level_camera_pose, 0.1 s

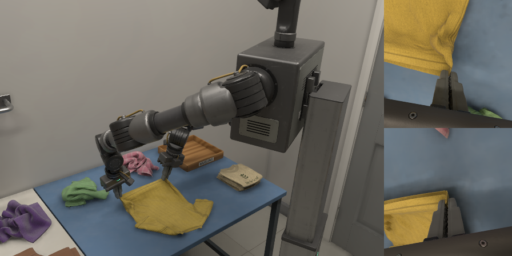R -87 896 1427, -28 96 -7, 73 26 63, 3. L -266 894 1280, 3 97 25, -77 18 -62, 2. Base. Camera 1755, 2 41 91, 100 -4 0
R478724607472596493573526563003 L433723570503597525423518438002 B500500500

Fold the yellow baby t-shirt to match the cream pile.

R477725609469595494572528563001 L432725572502596527423519439001
